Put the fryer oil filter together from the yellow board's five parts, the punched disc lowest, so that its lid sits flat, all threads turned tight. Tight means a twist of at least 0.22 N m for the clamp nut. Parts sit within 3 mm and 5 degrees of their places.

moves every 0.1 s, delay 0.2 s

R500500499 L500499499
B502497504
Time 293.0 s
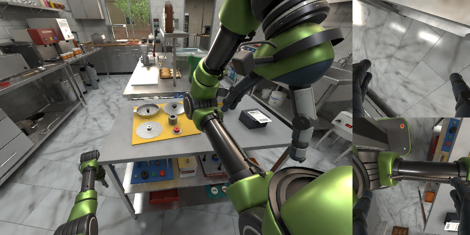C536 R538538297500600500462500592126t500425646i512574647m488574647e522559349 L382702366482588544534548419126t500575645i512426647m488426647e420639276

B506489516
B512478531
B518468546
B524460559
R503500501 B528454568
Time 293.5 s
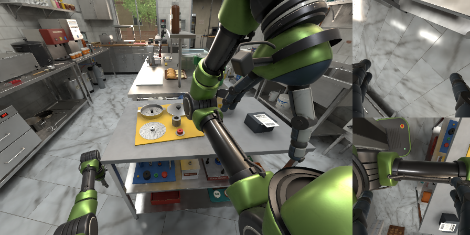C536 R538538297500600500462500592126t500425646i512574647m488574647e522559350 L383702367482588544534548419126t500575645i512426647m488426647e420638277

B530451573
B531450575
B530452573
B527456566
B523463556
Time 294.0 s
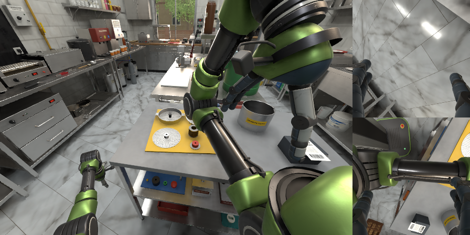C536 R538538297500600500462500592126t500425646i512574647m488574647e522559349 L382702366482588544534548419126t500575645i512426647m488426647e419639276

B517471544
B511481529
hold
hold
hold
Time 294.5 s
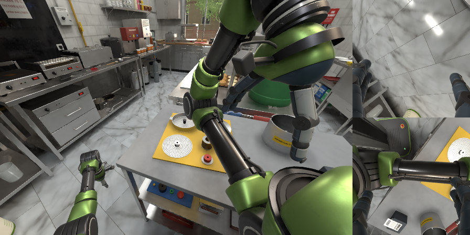C536 R538538296500600500462500592126t500425646i512574647m488574647e521558348 L382702365482588544534548419126t500575645i512426647m488426647e419639275

L500498499 B500499501
R501497501e500500500 L501497500e499495502
R501494501e499496500 L501493500e499491502
R501488499e499491500 L500488500e499487502
R500484497e499487500 L500483499e499483502
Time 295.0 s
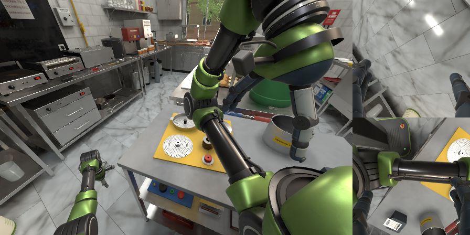C536 R538538297500600500462500592126t500425646i512574647m488574647e522559349 L382702366482588544534548419126t500575645i512426647m488426647e420639275

R500480498e499483500 L500479499e499479502
R500476499e499479500 L500475499e499475501
R500472500e499475500 L500472499e499472501
R500468499e499471500 L500468499e499471501
R500467498e500470500 L500467499e499471501
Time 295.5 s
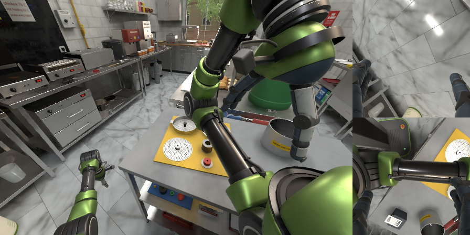C536 R538537297500600500462500592126t500425646i512574647m488574647e522558349 L382701366482588544534548419126t500575645i512426647m488426647e420639276

R500468498e500471500 L500467499e499471501
R501471499e500474500 L500470499e499471502
R501472499e500475500 L500472499e499471502
R501473499e499475500 L500472499e499471502
R500472499e499475500 L501472499e499471501
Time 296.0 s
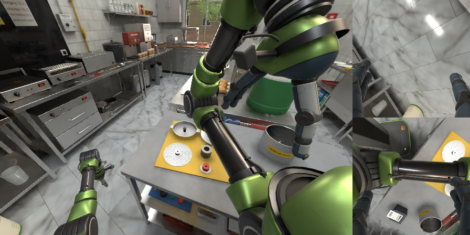C536 R538536297500600500462500592126t500425646i512574647m488574647e522557349 L382700366482588544534548419126t500575645i512426647m488426647e420639276

R500473498e499475500 L501472499e499471502
R500472498e499475500 L501472499e499471502
R500473498e499475500 L500472499e499471502
R500473499e499476500 L500472499e499471502
R500474499e499476500 L500473499e499471502
